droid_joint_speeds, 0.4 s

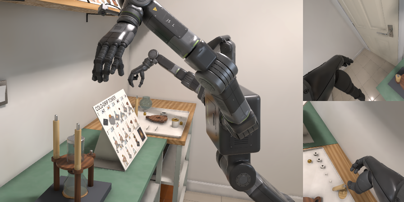R joints 112 83 -74 54 99 -86 -40, 435 -675 226, 4 1 -100, 98 21 4, 30, tips 14 24 124, 24 69 125, 6 70 125, -10 40 66, -21 39 59. L joints 150 40 -110 50 74 -109 54, 519 479 468, 0 0 -100, -47 -88 0, 96, tips 15 12 123, 21 -106 124, 4 -106 125, -13 -107 122, -28 -104 102. Torso joints 201. Base. Camera 456 1309 597, -6 -97 -23, -100 5 6

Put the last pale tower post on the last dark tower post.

[-0.23, 0.06, -0.05, -0.13, 0.19, 0.18, -0.24, 0.68, 0.000, 0.000, 0.000, 0.000, 0.000, 0.000, 0.000, 0.000, 0.000, 0.000, 0.000, 0.000, 0.000, 0.000, 0.000, 0.00, 0.00, 0.00, 0.00, 0.00, 0.00, 0.00, 0.00, 0.000, 0.000, 0.000, 0.000, 0.000, 0.000, 0.000, 0.000, 0.000, 0.000, 0.000, 0.000, 0.000, 0.000, 0.000, 0.000, 0.000, 0.000, 0.000]
